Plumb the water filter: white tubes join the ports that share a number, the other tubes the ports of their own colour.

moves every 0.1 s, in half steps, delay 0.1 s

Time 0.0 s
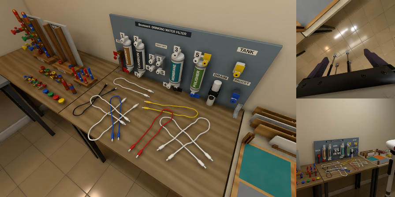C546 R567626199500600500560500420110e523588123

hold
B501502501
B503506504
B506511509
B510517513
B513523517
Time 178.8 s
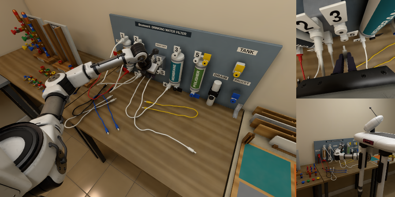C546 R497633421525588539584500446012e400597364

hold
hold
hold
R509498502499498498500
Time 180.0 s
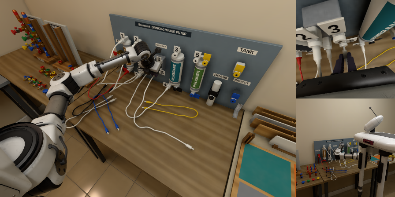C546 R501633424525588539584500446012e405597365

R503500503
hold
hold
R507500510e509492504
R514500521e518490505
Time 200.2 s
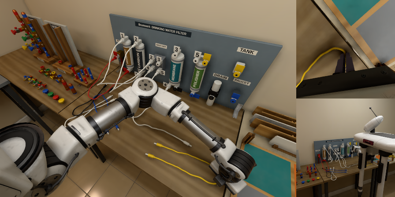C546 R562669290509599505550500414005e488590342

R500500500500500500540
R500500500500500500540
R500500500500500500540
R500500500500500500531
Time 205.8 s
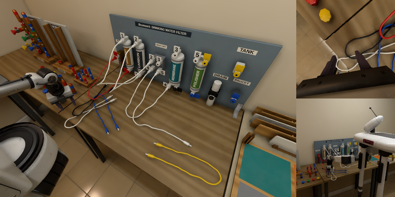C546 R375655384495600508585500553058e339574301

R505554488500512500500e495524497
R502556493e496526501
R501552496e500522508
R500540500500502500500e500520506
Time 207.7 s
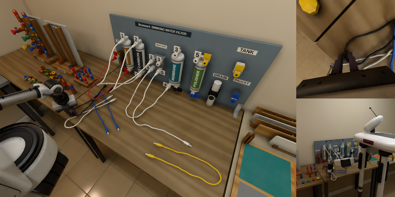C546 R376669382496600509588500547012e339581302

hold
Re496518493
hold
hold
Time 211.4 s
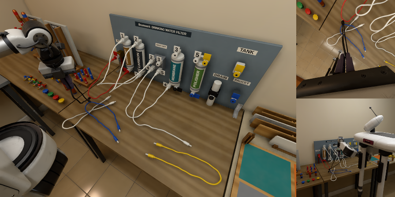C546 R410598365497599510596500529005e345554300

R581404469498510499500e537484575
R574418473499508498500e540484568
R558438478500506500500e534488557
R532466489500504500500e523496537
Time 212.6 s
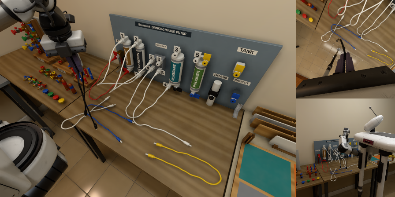C546 R430575358498599510598500521005e354550318

hold
hold
hold
hold
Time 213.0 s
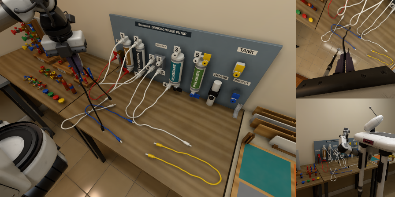C546 R430575358498599510598500521005e355550318

hold
hold
hold
hold
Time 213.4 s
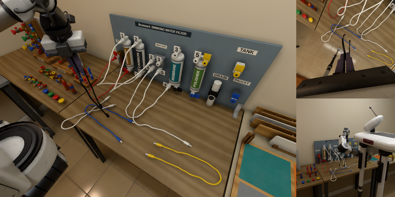C546 R430575358498599510598500521005e354550318

hold
hold
hold
hold
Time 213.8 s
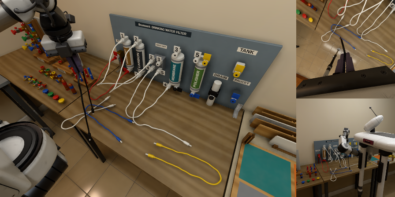C546 R430575358498599510598500521005e354550318

hold
hold
hold
hold
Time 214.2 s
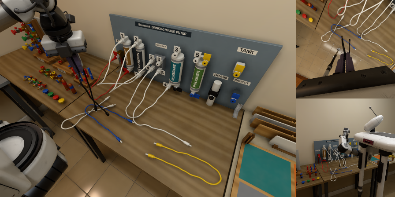C546 R430575358498599510598500521005e354550318

hold
hold
hold
hold
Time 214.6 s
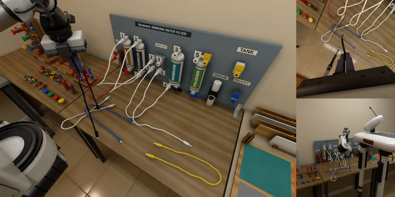C546 R430575358498599510598500521005e354550318

hold
hold
hold
hold
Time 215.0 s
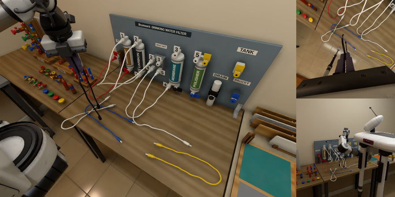C546 R430575358498599510598500521005e354550318

hold
hold
hold
hold
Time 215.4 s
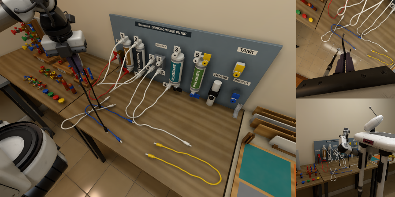C546 R430575358498599510598500521005e354550318

hold
hold
hold
hold
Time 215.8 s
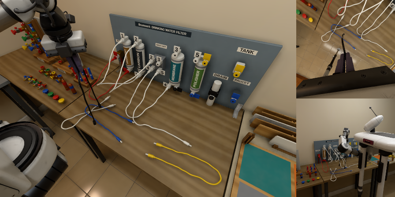C546 R430575358498599510598500521005e354550318

hold
hold
hold
hold
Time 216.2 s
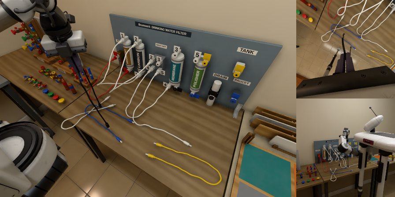C546 R430575358498599510598500521005e354550318

hold
hold
hold
hold
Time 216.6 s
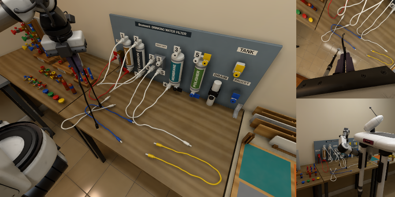C546 R430575358498599510598500521005e354550318

hold
hold
hold
hold
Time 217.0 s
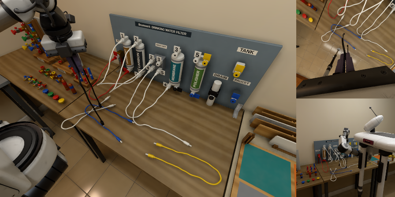C546 R430575358498599510598500521005e354550318

hold
hold
hold
hold
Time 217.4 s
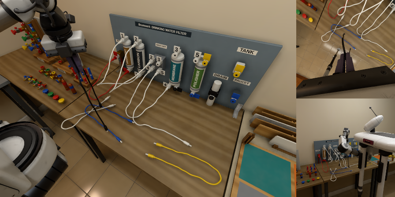C546 R430575358498599510598500521005e354550318

hold
hold
hold
hold
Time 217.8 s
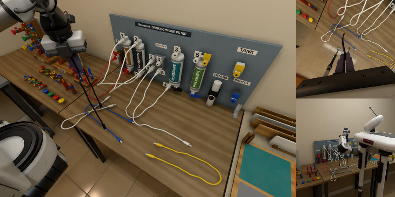C546 R430575358498599510598500521005e354550318

hold
hold
hold
hold
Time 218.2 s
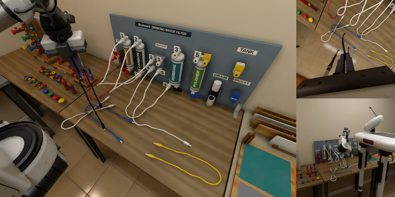C546 R430575358498599510598500521005e354550318

hold
hold
hold
hold
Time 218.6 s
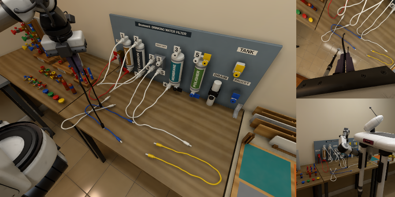C546 R430575358498599510598500521005e354550318

hold
hold
hold
hold
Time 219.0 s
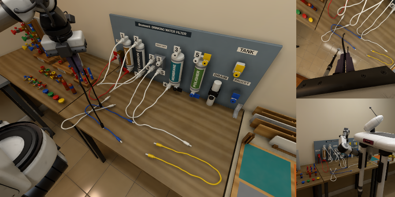C546 R430575358498599510598500521005e354550318

hold
hold
R533500483500502500500e517496524
R570498466500504500500e537494552
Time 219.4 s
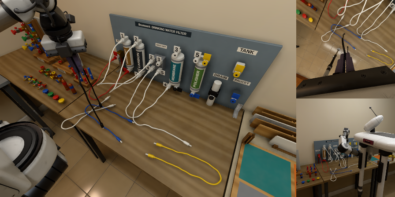C546 R430575358498599510598500521005e354550318

R603498453500506500500e565498586
R618498453500508500500e584492593
R625500455500508500500e599478587
R628500458500508500500e608470576
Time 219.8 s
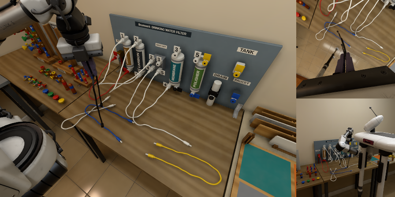C546 R448574350498599510598500517005e366549333

R630500466499508498500
R632500474499508498500
R634502482499506498500e631482553
R635502485499506498500e639498553
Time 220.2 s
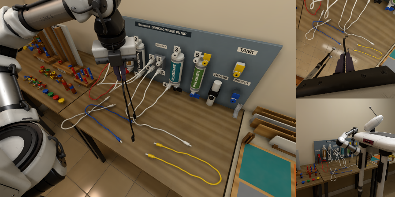C546 R474575343498599510599501512005e389541345

R635506494499506498500e645518551
R635506500499506498500e637510531
R634508504499506498500
R635508508502506499500
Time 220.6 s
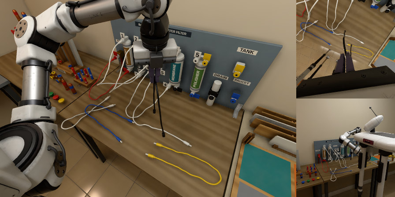C546 R501576341499600509600500508005e417542355

R635510508
R636512510501504498500
R635512508499504498500e620510475
R635514508499504498500e621514466
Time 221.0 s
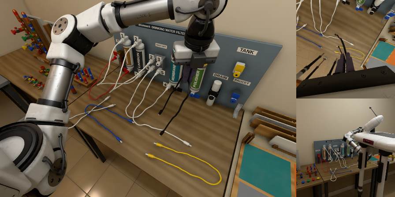C546 R528577342499599510600501505005e443543353

R635516506501504498500e623520458
R635522506501504498500e625528449
R630530505e622534439
R611538504502504499500e604536440
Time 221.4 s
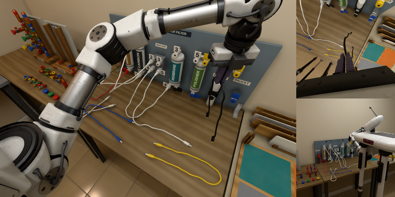C546 R555580343499600509600500502005e469546345

R531548506e518524497
R440550508e427508560
R380548515e376502590
R366544512e369502580
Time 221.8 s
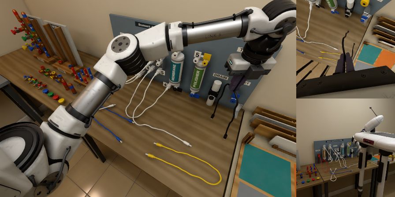C546 R563589343500599511600500500005e475551343

R370548509e371506565
R372552509e373508552
R374558508e377516542
R378566509e381522535
